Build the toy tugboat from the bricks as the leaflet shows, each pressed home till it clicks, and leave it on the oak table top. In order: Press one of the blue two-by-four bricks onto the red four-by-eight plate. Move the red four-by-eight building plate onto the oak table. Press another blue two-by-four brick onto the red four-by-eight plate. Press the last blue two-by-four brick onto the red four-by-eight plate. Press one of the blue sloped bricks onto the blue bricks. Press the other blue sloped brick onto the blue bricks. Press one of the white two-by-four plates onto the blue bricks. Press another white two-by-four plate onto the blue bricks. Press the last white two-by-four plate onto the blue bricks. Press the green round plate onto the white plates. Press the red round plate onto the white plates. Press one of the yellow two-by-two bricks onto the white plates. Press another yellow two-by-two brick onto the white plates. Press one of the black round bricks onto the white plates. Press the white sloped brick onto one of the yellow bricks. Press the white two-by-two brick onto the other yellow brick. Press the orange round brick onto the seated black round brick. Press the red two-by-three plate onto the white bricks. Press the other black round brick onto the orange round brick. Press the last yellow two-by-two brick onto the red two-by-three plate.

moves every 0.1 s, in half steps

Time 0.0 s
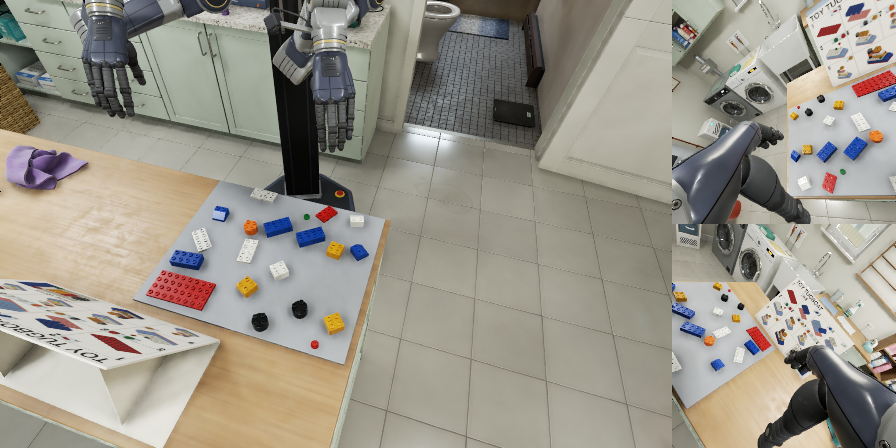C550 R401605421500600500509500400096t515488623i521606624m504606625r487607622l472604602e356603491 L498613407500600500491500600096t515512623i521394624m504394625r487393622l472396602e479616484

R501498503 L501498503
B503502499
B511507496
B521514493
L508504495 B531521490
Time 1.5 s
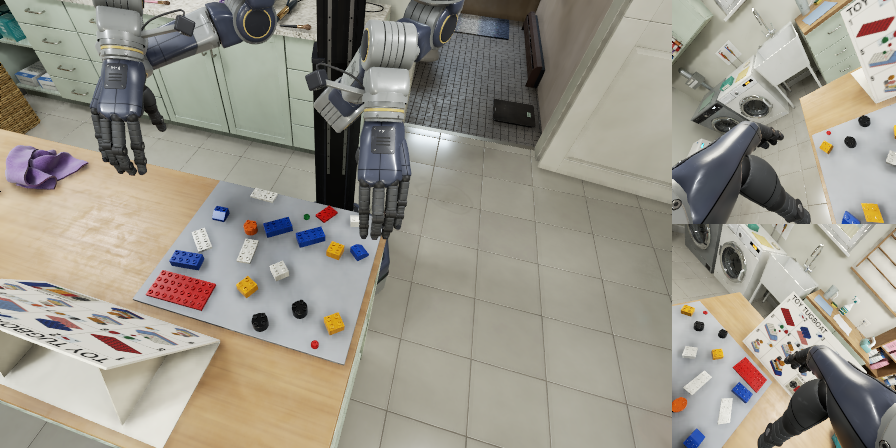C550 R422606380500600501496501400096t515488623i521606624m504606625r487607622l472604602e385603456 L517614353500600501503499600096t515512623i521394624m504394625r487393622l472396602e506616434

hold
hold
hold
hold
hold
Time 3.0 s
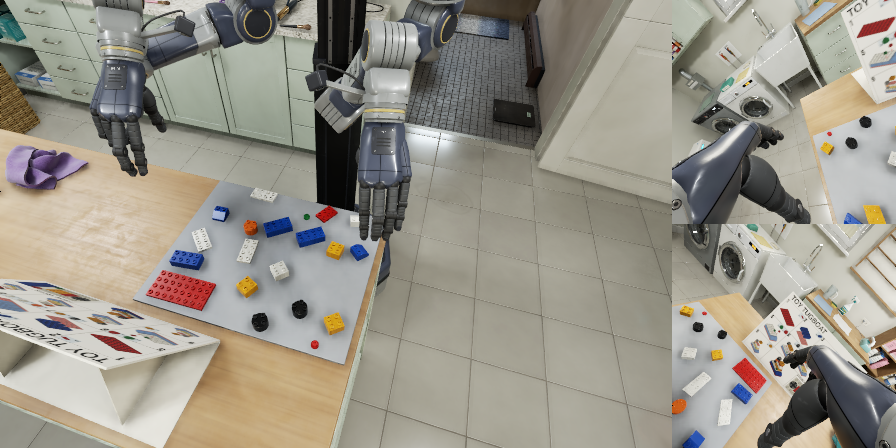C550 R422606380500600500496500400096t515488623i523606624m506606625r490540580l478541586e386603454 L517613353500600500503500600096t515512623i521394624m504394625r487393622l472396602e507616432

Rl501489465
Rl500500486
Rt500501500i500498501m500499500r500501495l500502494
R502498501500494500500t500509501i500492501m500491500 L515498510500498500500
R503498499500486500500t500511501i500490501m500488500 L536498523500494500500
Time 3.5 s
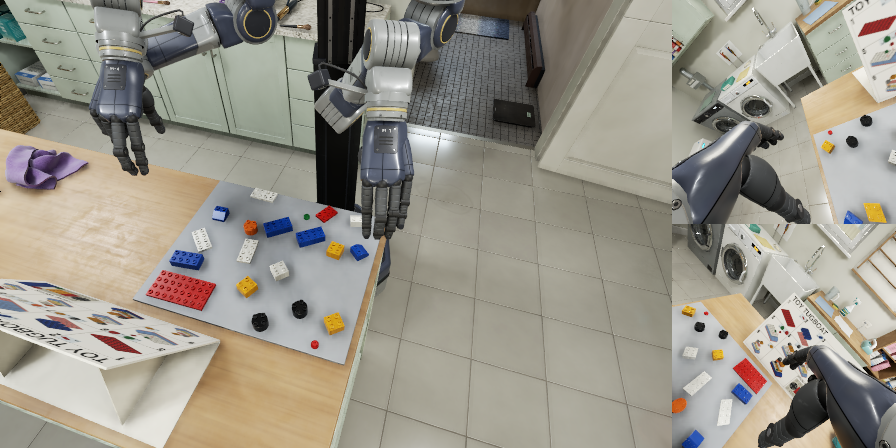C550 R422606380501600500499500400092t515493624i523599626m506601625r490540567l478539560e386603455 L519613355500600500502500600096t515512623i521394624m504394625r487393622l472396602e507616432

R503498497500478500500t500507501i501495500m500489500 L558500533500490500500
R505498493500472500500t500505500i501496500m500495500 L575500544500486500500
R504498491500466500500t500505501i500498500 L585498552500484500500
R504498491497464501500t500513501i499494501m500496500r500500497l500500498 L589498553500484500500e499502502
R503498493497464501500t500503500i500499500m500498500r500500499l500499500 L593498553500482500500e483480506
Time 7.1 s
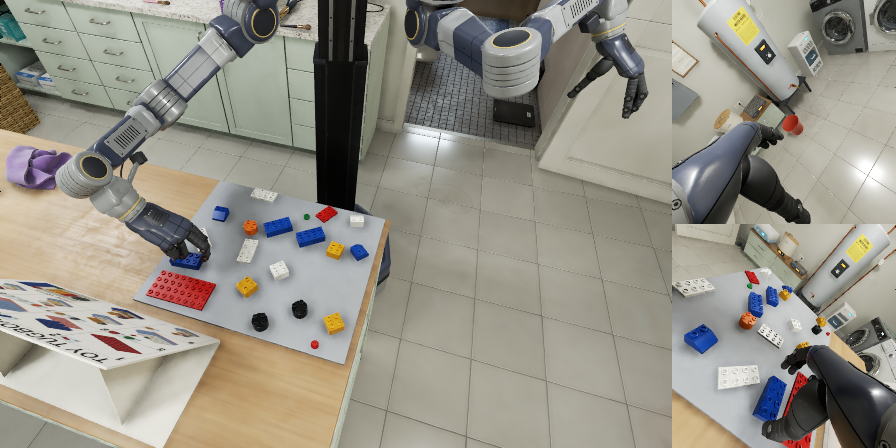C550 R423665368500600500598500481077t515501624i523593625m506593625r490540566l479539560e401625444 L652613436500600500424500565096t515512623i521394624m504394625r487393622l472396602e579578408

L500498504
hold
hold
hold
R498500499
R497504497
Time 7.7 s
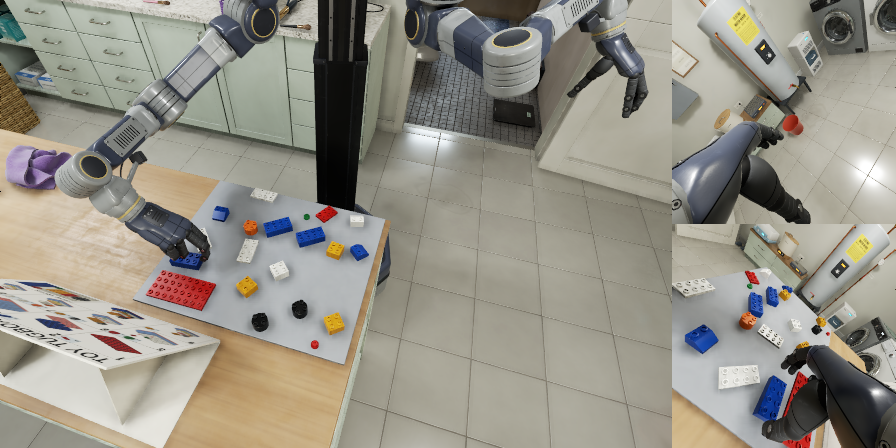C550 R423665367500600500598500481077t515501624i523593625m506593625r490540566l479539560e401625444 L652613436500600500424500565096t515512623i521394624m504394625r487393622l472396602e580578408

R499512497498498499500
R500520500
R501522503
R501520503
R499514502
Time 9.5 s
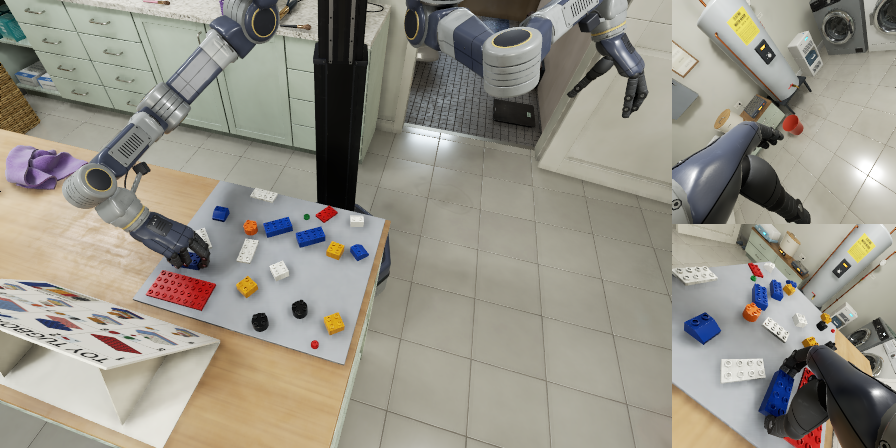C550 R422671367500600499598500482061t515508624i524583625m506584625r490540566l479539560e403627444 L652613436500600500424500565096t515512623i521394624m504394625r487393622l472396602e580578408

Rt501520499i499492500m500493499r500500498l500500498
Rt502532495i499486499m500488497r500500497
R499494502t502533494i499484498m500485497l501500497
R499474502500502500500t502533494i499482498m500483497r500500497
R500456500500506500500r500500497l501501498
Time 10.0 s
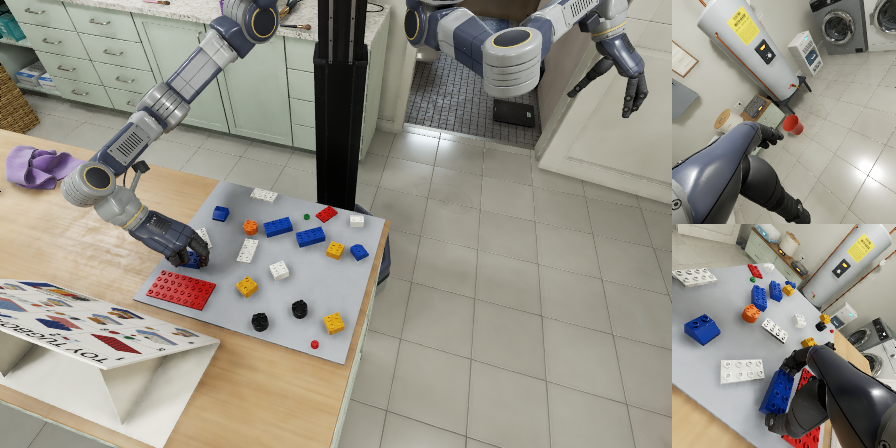C550 R422669367500600499598500481058t515511625i524583625m506583625r490540563l479539557e402626444 L652613436500600500424500565096t515512623i521394624m504394625r487393622l472396602e580578408

R501460496500516500500t502533493r500500497l500500498
R503474493501528498500r500500497l500500498
R504486489501534498500
R503494486500534500500t503533493r500501497l500501498e496508516 L499500502
R503498486500534500500
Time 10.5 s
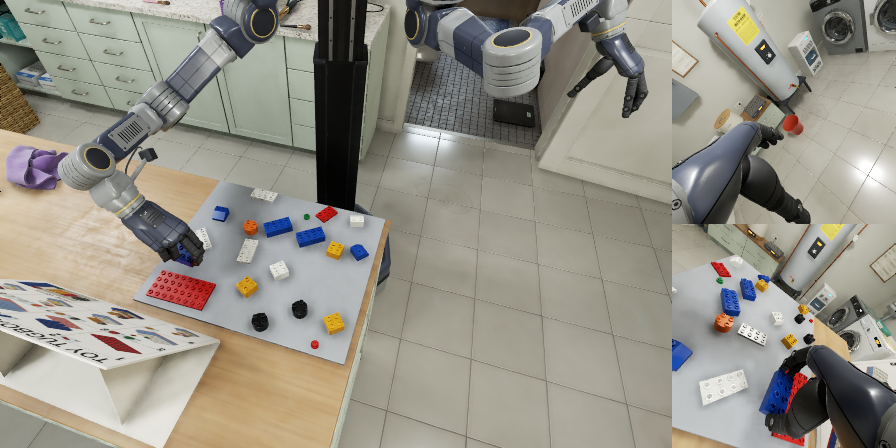C550 R423663364500600500591500458058t515510625i524583625m507583625r491540559l479540554e401627446 L652613436500600500424500565096t515512623i521394624m504394625r487393622l472396602e580578408

R504500489500536500500
R504500489498536499500m499484496r499501499l500501498
R502498488497536501500
R502498488499536502500
R504498489500534500500r500501499
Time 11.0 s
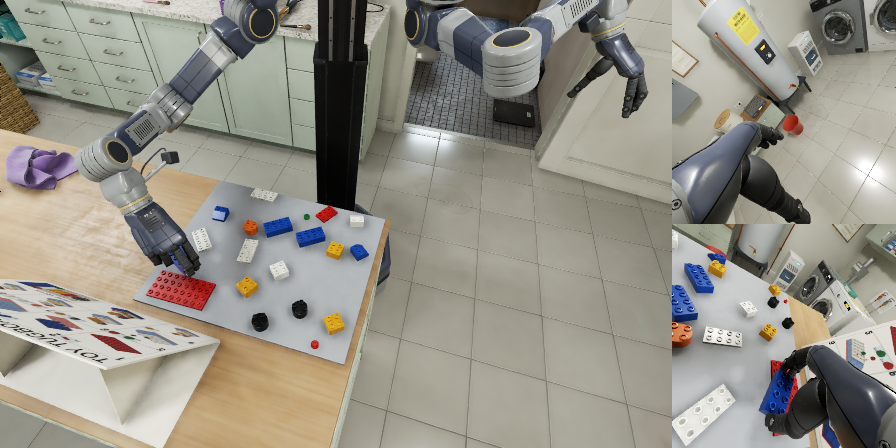C550 R424663360500600500571500429058t515510625i524583625m506583625r490542557l478541551e401632451 L652613436500600500424500565096t515512623i521394624m504394625r487393622l472396602e580578408

R504500489500534500500
R505500487500536500500e502506507
R503498486498536499500
R502498488498536499500
R504498489500536500500
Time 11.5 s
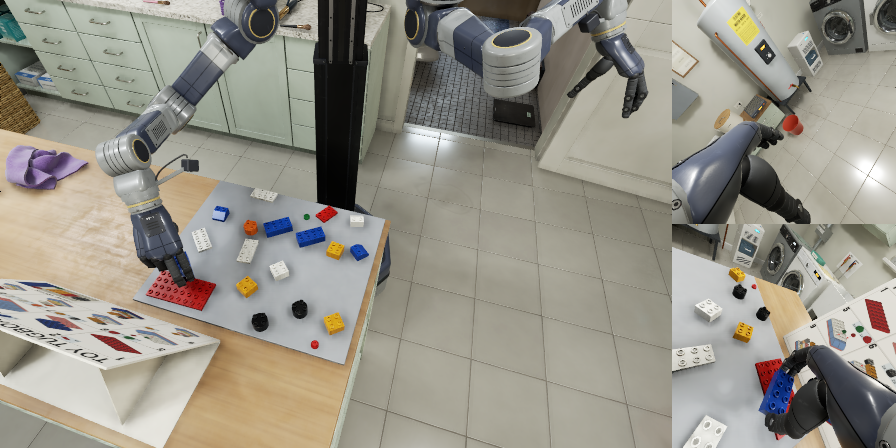C550 R425663356500600499543499410058t515510625i524583625m506583625r490542556l478541551e402634452 L652613436500600500424500565096t515512623i521394624m504394625r487393622l472396602e580578408

R504498489500534500500
R502498488500534500500
R505498487499536502500
R505500487499536502500
R504500489500536500500e508498486
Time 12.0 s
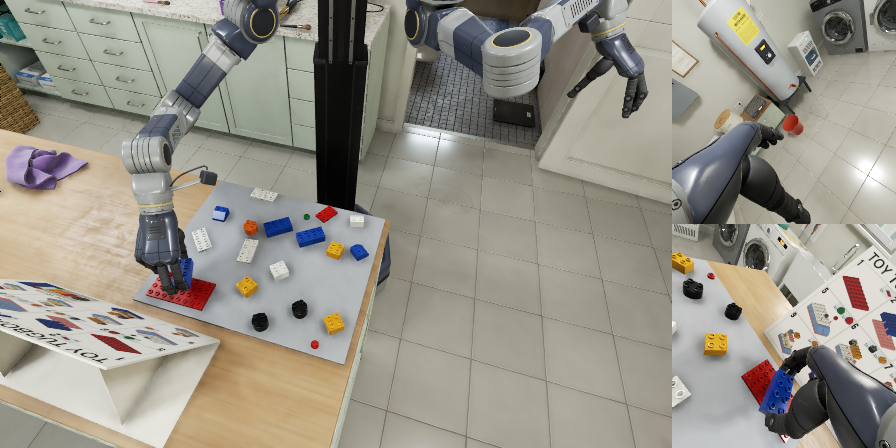C550 R426663352500600500510500401058t515510625i524583625m506583625r490542556l478541551e405636450 L652613436500600500424500565096t515512623i521394624m504394625r487393622l472396602e580578408

R502498488500536500500
R502498488500534500500
R504500489500532500500
R504504491500530500500
R502516494500520500500
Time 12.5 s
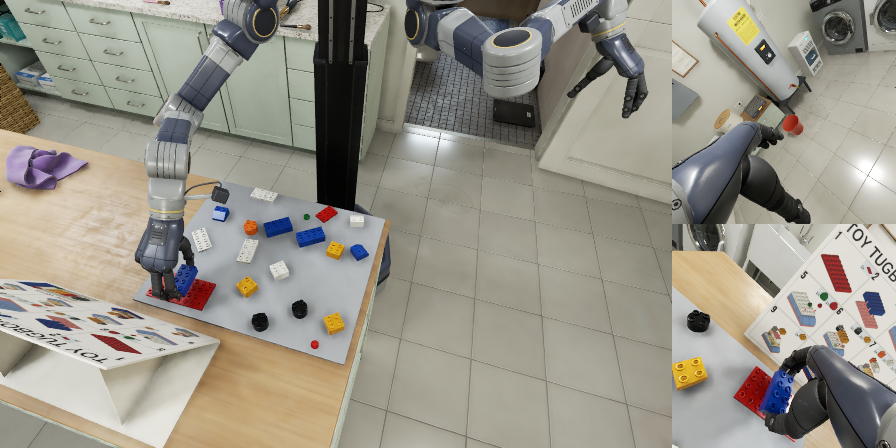C550 R427663348500600500478500402058t515510625i524583625m506583625r490542556l478541551e408635446 L652613436500600500424500565096t515512623i521394624m504394625r487393622l472396602e580578408

R501528498500512500500
R500520500
R499506502
hold
hold
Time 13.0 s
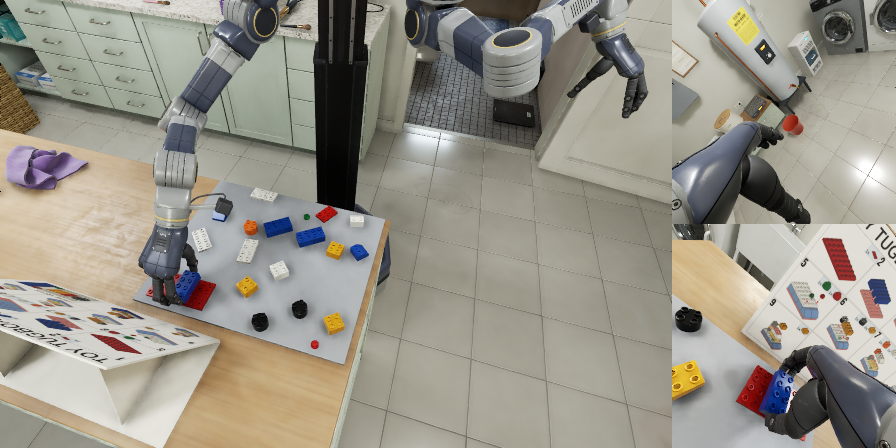C550 R427667348500600500473500404058t515510625i524583625m506583625r490542556l478541551e410637446 L652613436500600500424500565096t515512623i521394624m504394625r487393622l472396602e580578408

R499502504
R499504504
R499502504
hold
R499500502
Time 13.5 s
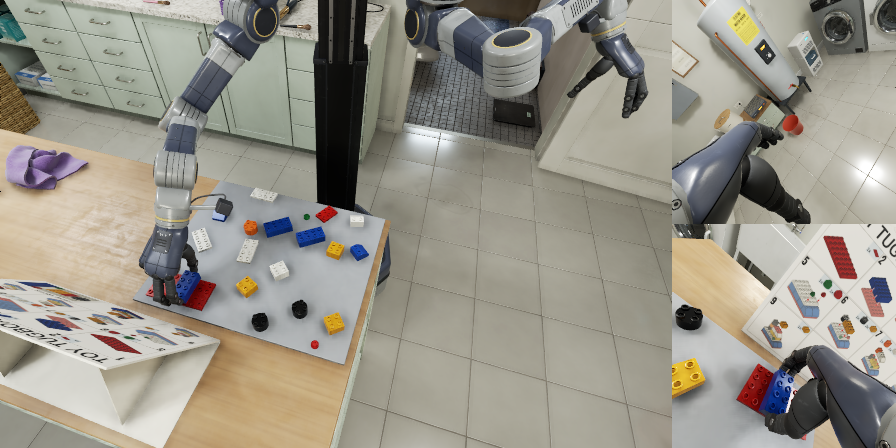C550 R427668348500600500473500404058t515510625i524583625m506583625r490542556l478541551e410637446 L652613436500600500424500565096t515512623i521394624m504394625r487393622l472396602e580578408

R499502502
R499504502
hold
R499502502
R499504502
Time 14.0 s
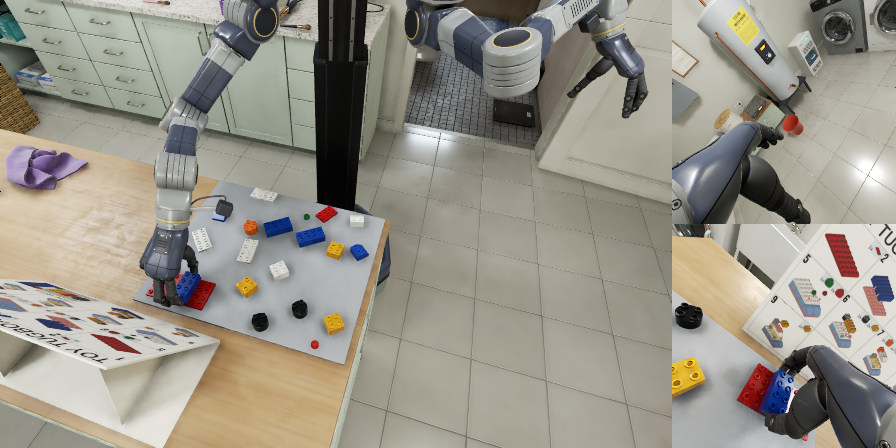C550 R427669348500600500473500404058t515510624i524583625m506583625r490542556l478541551e410638446 L652613436500600500424500565096t515512623i521394624m504394625r487393622l472396602e580578408

R499508502
R499514502
R499520502
R499526502
R499530504
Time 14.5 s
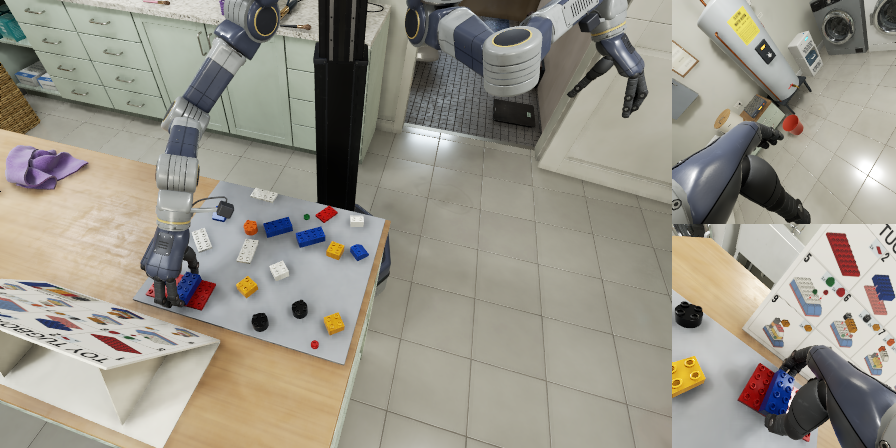C550 R427670348500600499473499404058t515510624i524582625m506582625r490542556l478541551e411638447 L653613436500600499424500565096t515512623i521394624m504394625r487393622l472396602e579578408

R499532504i498483498m500486498r500501500e500504504
Rm500485497
hold
R499518504
R500508504
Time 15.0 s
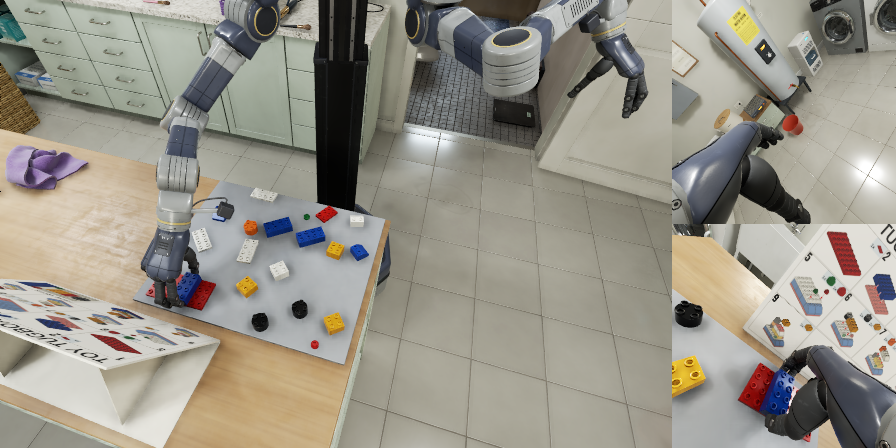C550 R427670348500600499473499404058t515510624i523582625m506582625r490543556l478541551e410638447 L653614436500600500424500565096t515512623i521394624m504394625r487393622l472396602e579578408

R500506504
hold
hold
hold
R499514504
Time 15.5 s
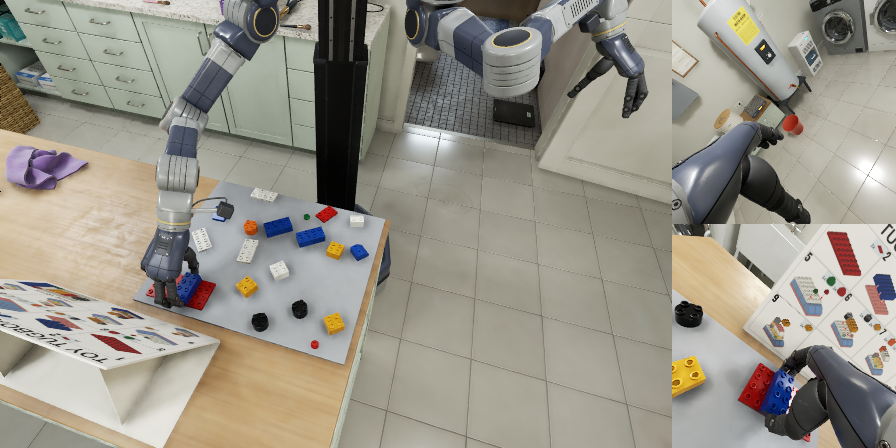C550 R427670348500600499473499404058t515510624i523582625m506582625r490543556l478541551e410638447 L653613436500600500424500565096t515512623i521394624m504394625r487393622l472396602e580578408

R499520504
R500530504
R500538504
R499538504
R499538504
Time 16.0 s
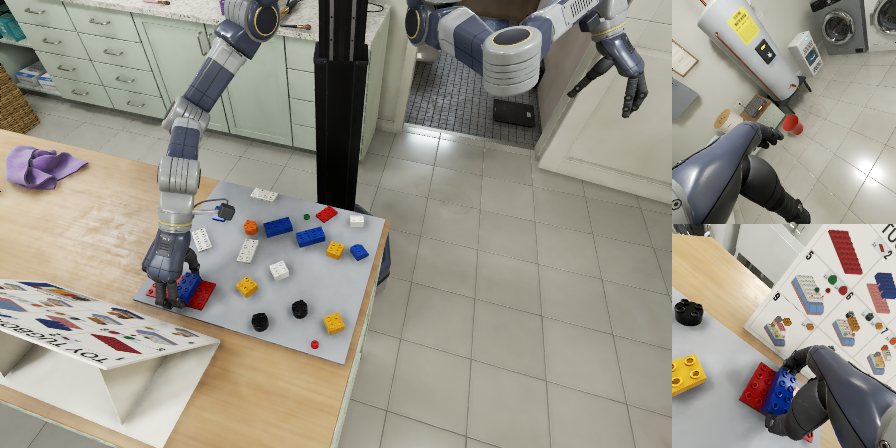C550 R427672348500600498473498404058t515509624i523582625m506582624r490543556l478541551e411639447 L653614436500600499424500565096t515512623i521394624m504394625r487393622l472396602e579578408

hold
R500530506
R500520506
R499510504
R499508504
R500506504
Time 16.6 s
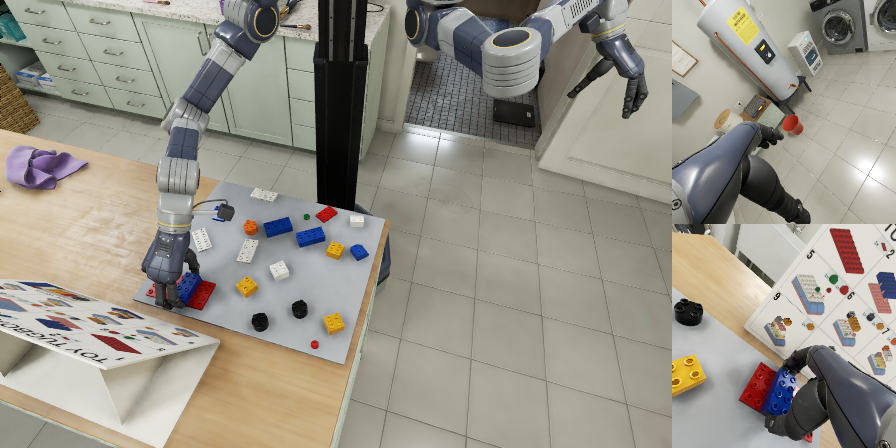C550 R427671348500600499473499404058t515509624i523582625m506582624r490543556l478541551e411638447 L653614436500600500424500565096t515512623i521394624m504394625r487393622l472396602e579578408

R500504504
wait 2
R500502504t501518498i500492499m500492499
R499498504t500499500i500499500m500499500
Rt500498500i500501500m500501500
Rt500498500i500503500m500503500
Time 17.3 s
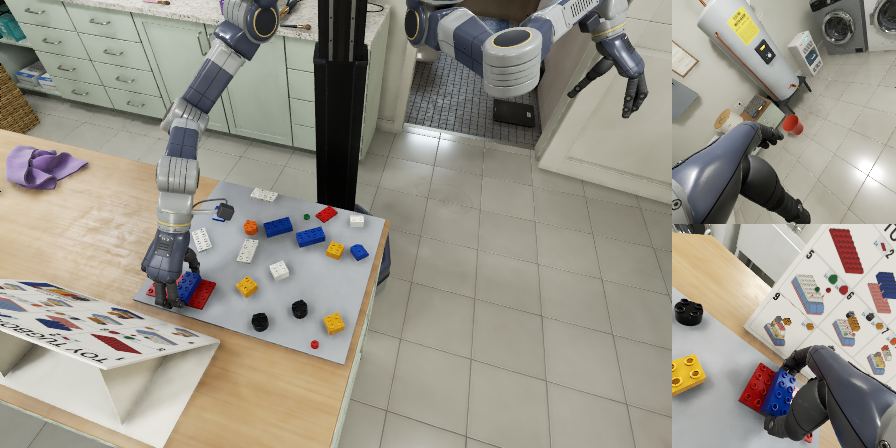C550 R427671348500600500473500404061t515506624i523583625m506583625r490543556l478541551e411638447 L652613436500600500424500565096t515512623i521394624m504394625r487393622l472396602e580578408

R500498504t500498500i500504500m500504500
R501494503t500493500i500508500m500508500r500499502l500499501
R499486502t500494500r500500504l501497503
R499478502t500497500r500499504l500498505
R499476502
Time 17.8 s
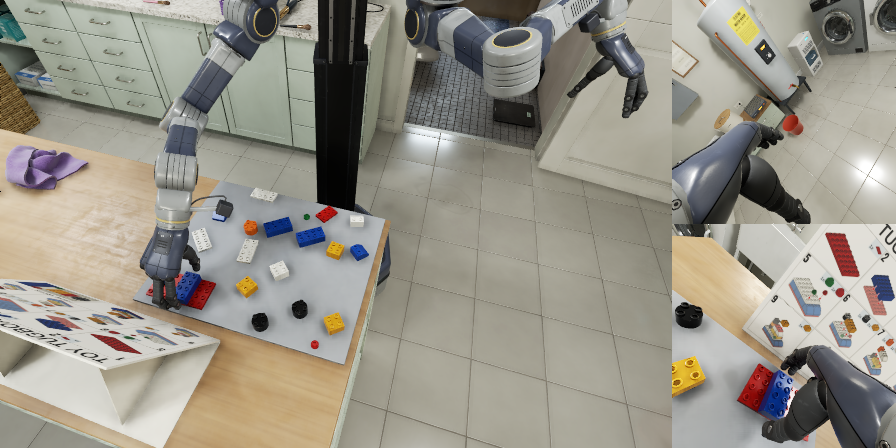C550 R427669348500600500473500404076t515500624i523591625m506591625r490542560l479539554e410638446 L652613436500600500424500565096t515512623i521394624m504394625r487393622l472396602e580578408

R499476502t500501500r500497504l500500502
R499476502r500498504l501500502
R501478503r500499505e493486491
R501486503r500500502l500500502
Rr500500502l500500502
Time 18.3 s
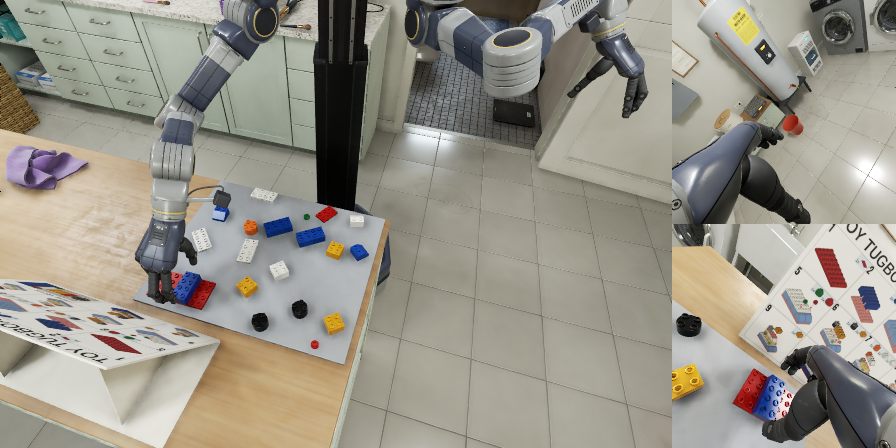C550 R427663348500600500473500404075t515501624i523591625m506591625r490540565l479539558e409635445 L652613436500600500424500565096t515512623i521394624m504394625r487393622l472396602e580578408

R499500502
hold
Rl500500501
hold
R499500502
hold
R499500502
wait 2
R499500502t500506500i501495500m500495500
hold
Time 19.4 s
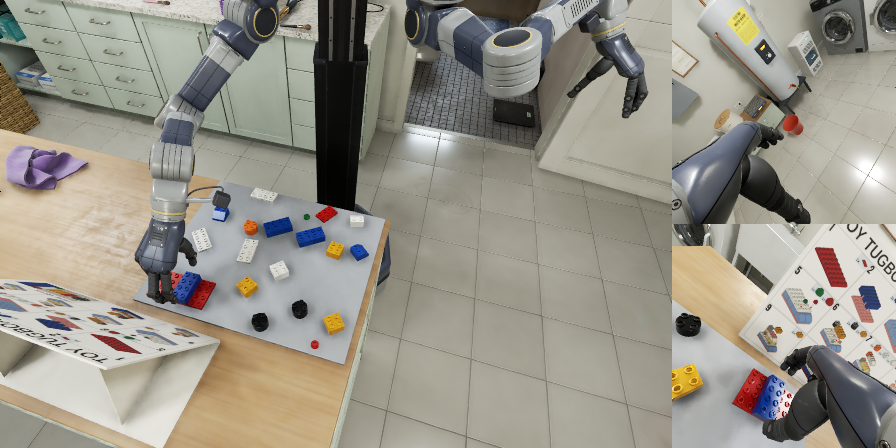C550 R427663348500600500473500404070t515504624i524589625m506589625r490540566l478539560e409635445 L652613436500600500424500565096t515512623i521394624m504394625r487393622l472396602e580578408

R499500502498500499500t500506500i500495500m500495500
Rt500505500i500494500m500495500
R499500504497500501500t500505500m500495500
Rt500505500i500495500m500495500
R499498502497500501500t500505500i500495500m500496500
